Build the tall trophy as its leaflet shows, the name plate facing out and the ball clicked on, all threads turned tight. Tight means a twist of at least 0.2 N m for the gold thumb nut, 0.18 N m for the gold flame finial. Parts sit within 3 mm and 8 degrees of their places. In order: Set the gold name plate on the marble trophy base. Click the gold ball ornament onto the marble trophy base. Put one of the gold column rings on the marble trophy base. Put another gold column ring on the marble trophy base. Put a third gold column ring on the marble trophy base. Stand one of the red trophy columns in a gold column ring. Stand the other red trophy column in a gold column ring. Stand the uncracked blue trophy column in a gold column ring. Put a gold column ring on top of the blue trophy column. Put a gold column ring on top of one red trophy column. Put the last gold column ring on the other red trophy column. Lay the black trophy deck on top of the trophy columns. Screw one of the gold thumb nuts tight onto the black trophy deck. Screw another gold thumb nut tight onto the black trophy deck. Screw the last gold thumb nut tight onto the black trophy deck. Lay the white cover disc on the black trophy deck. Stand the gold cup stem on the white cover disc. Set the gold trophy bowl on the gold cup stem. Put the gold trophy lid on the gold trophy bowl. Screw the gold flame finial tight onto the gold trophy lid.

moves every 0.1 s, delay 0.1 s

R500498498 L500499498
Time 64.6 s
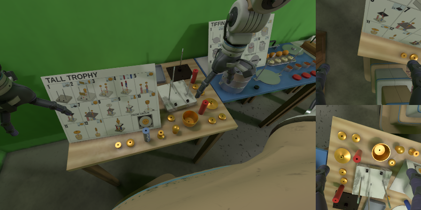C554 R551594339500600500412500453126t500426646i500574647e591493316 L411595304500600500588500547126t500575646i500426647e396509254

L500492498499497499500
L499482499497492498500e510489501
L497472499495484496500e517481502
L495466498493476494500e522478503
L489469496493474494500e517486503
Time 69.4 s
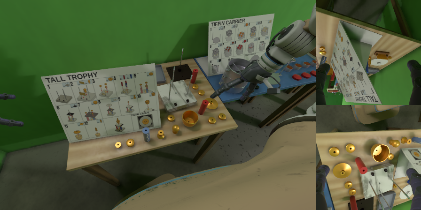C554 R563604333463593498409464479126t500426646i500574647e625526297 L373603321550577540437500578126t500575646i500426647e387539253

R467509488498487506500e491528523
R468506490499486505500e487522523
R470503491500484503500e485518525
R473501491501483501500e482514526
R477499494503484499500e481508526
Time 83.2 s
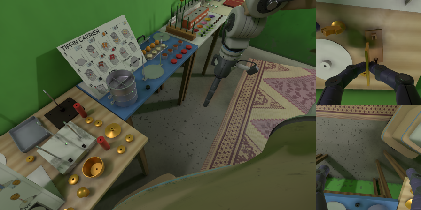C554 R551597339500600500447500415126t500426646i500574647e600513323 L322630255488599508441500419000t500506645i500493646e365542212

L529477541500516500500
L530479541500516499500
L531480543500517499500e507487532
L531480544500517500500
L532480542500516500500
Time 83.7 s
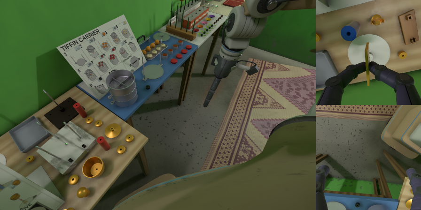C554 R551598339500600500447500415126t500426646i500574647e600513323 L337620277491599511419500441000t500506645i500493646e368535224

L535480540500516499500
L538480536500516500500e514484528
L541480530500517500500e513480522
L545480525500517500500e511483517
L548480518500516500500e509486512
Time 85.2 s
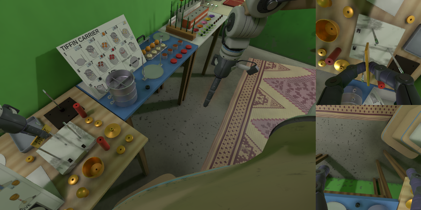C554 R551598339500600499447499415126t500426646i500574647e599513323 L411606297503599514404499527000t500506645i500493646e382519245

L520546497500516499500
L512547497500515499500
L505541497501512500500
L501531498501509500500
L499520499501506500500
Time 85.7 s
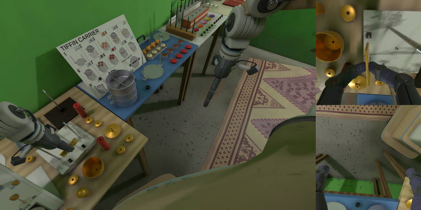C554 R551597339500600500447499415126t500426646i500574647e599513323 L418628296507599512413500549000t500506645i500493646e384531250

L499510499501503500500
hold
hold
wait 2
L499499498
L498499498
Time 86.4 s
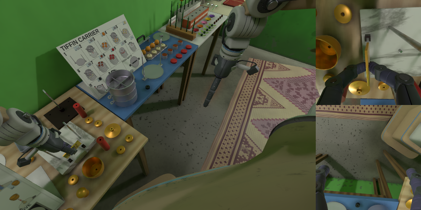C554 R551598339500600499447499415126t500426646i500574647e599513323 L418632296507599512415500552000t500506645i500493646e384535250

L498499498
hold
hold
L499505499498501497500t500477487i500536475
L498510499496501494500
L498510498497501495500
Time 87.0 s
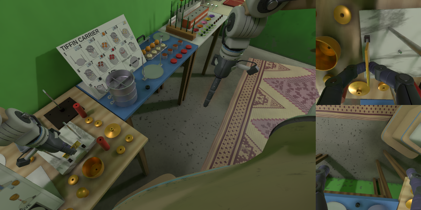C554 R551597339500600500447499415126t500426646i500574647e599513323 L417633296509599511415502553000t500506645i500493646e384535250

L499505499
L500503498500500500500
L500503498
L500503499
L500503499
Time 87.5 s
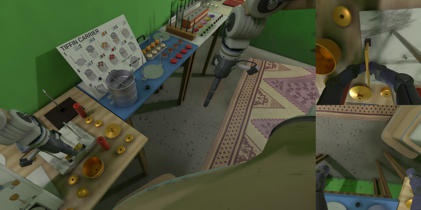C554 R551598339500600500447499415126t500426646i500574647e599513323 L417637296513599508415507553000t500506645i500493646e384539250

L499502498
hold
hold
L500503498
L500507498
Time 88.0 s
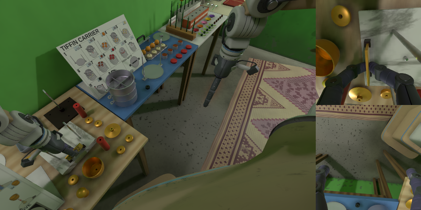C554 R551597339500600499447499415126t500426646i500574647e599513323 L417638296513599508415507553000t500506645i500493646e384540250

L500506498
hold
hold
Lt500488494i500520490
Lt500499500i500501500
Lt500502500i500498500
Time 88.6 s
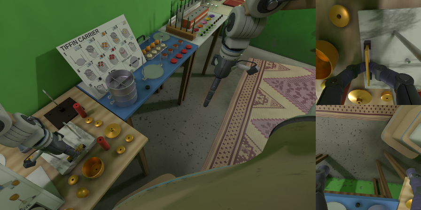C554 R551598339500600500447499415126t500426646i500574647e599513323 L417640296513599508415507553000t500507645i500492646e385541251

Lt500504500i500496500
Lt500511500i500490500
Lt500526499i500476499
L500498500t500521500i500480500
Lt500513500
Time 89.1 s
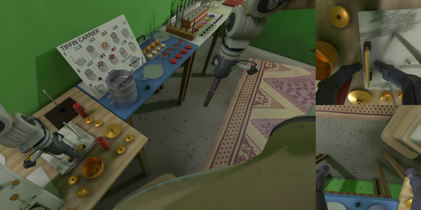C554 R551597339500600499447499415126t500426646i500574647e599513323 L417640296513599508415507553039t500529645i500473646e385541251

L500498499
hold
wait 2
L499495498
L497489497500499500500
L497485493500496501500
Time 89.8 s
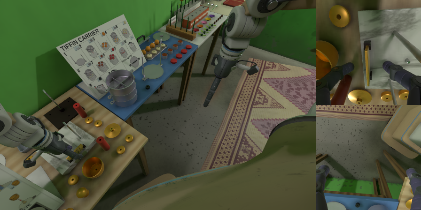C554 R551598339500600499447499415126t500426646i500574647e599513323 L417639296513599508415507553047t500532646i500468646e384539250

L501482487499493502500
L508484479498490503500
L515493468497486503500
L520500459496483503500
L524505452495481504500e504505505
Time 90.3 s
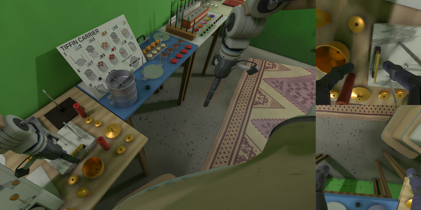C554 R551598339500600499447499415126t500426646i500574647e599513323 L421633285507599507407504536047t500532646i500468646e382537248

L524507452495481504500
L520506459496483503500
L516505466496486502500
L511504475496490501500
L507502485498494500500
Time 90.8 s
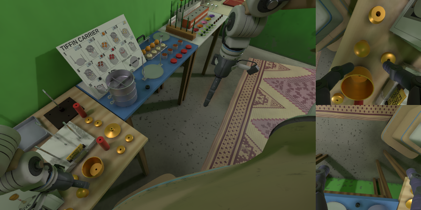C554 R551597339500600499447499415126t500426646i500574647e599513323 L430636266500600502400500509047t500532646i500468646e385541251

hold
hold
hold
L500505498499500500500
L500512498
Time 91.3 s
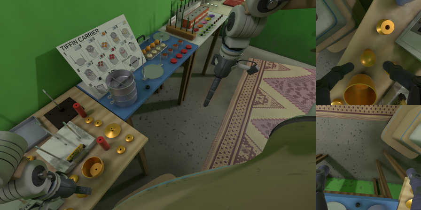C554 R551597339500600499447499415126t500426646i500574647e599513323 L432637262500600500400500504047t500532646i500468646e386542252

L500516498
L500516498
L500512499
L500506499
L500502498
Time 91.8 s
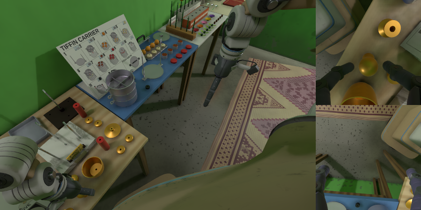C554 R551597339500600499447499415126t500426646i500574647e599513323 L432645262500600499400500504047t500532646i500468646e387549252

hold
hold
hold
Lt500489500i500511500
Lt500494499i500509498
Lt500497500i500503500
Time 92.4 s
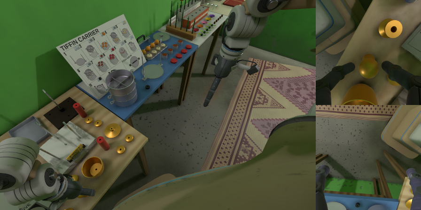C554 R551597339500600499447499415126t500426646i500574647e599513323 L432645262500600500400500504034t500526646i500475646e387549252

Lt500496500i500504500
Lt500497501
L500499499t500496501
Lt500494498i500509497
Lt500485494i500521492
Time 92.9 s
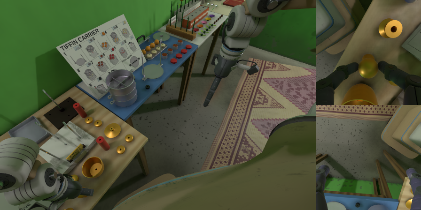C554 R551597339500600499447499415126t500426646i500574647e599513323 L432645262500600500400500504029t500523646i500477646e387549252

L498494501t500486494
L496485505t500487496i500519494
L493471509t500489496e496475500
L491458511e495463499
L492449510t500488496i500519494e495457498
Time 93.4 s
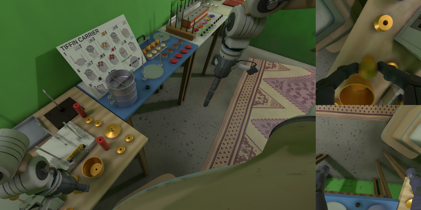C554 R551598339500600499447499415126t500426646i500574647e599513323 L430634265500600500400500504026t500521645i500479646e385539252

L494444507t500487496i500520493e499448495
L494445507500495500500e499449491
L491447512500487500500e501450487
L486458519499480500500t500488496i500518494e502461488
L481469528499474500500t500489496i500517494e502475492
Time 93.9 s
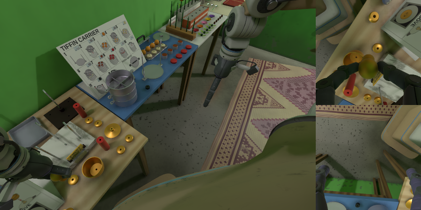C554 R551597339500600499447499415126t500426646i500574647e599513323 L425607272500600500401500487026t500521645i500479646e385514246

L476482534500470500500i500516495e502492498
L471490540500467500500t500490497i500515495e504500504
L469496543500466500500
L469499543501465500500
L473506537501468501500
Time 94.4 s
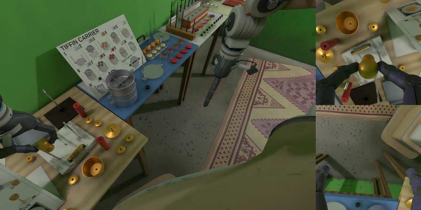C554 R551597339500600500447499415126t500426646i500574647e599513323 L412602291501600499421500438026t500522646i500479646e387512247

L478518529501473501500t500491497i500514496
L484532522501482501500
L489545515501491501500
L493548508
L497544503i500513496
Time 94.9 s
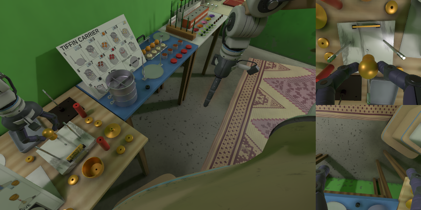C554 R551597339500600500447499415126t500426646i500574647e599513323 L403620305500600498448499415026t500522646i500479646e393527257

L499533500
L500523498t500492497
L500511498
L500504498
hold
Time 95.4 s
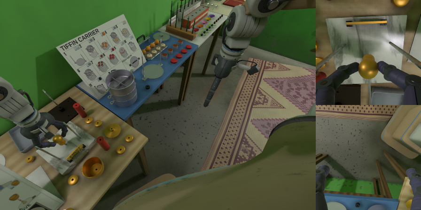C554 R551597339500600500447499415126t500426646i500574647e600513323 L403631305500600499447499415026t500522645i500479646e394534258

Lt500490497i500515495
hold
L500502499501500500500t500489497i500516495
L501508498502500500500
L501510498502500499500t500490497i500515495
L500507498
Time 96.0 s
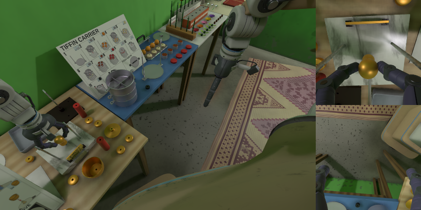C554 R551597339500600499447499415126t500426646i500574647e599513323 L403634305500600501447501415026t500521646i500479646e393537258

L499504498t500491497i500514496
L500504498t500492497i500513496
L500505498
L500505498i500512496
L500503499i500513496
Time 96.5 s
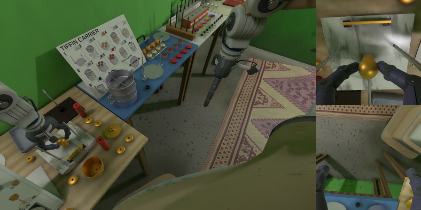C554 R551597339500600499447499415126t500426646i500574647e599513323 L403637305501600501447502415026t500522645i500478646e393539258

Li500514496
Lt500490497i500515495
Lt500489497i500516495
hold
Lt500495499i500508498
Lt500501500i500500501
Lt500502500i500498500
Lt500504500i500496500
Lt500504500i500496500
